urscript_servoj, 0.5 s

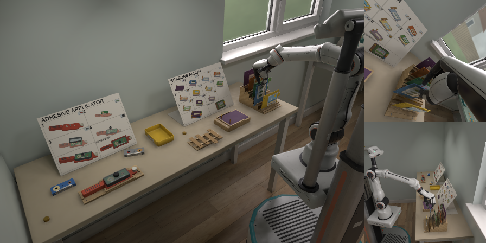R joints -7 -12 120 -36 34 7, 596 14 193, 15 -24 -96, 99 9 13, 5, tips 21 48 176, 22 85 178, 9 62 105, -14 57 94, -30 55 85. Torso joints 378. Base. Camera -716 944 924, 80 -25 -54, -32 -95 -4
servoj([-0.1160, -0.2031, 2.0915, -0.6198, 0.5899, 0.1277])
rq_move(246)
set_thumb([0.021, 0.048, 0.176])
set_index([0.022, 0.085, 0.178])
set_middle([0.009, 0.062, 0.105])
set_ring([-0.014, 0.057, 0.094])
set_little([-0.030, 0.055, 0.085])
set_torso([0.378])
set_base([0.000, 0.000, 0.0000])

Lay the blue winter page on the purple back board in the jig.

servoj([0.0611, -0.1581, 2.0197, -0.0051, 0.6458, -0.5152])
rq_move(247)
set_index([0.022, 0.085, 0.177])
set_ring([-0.014, 0.058, 0.093])
set_little([-0.030, 0.055, 0.084])
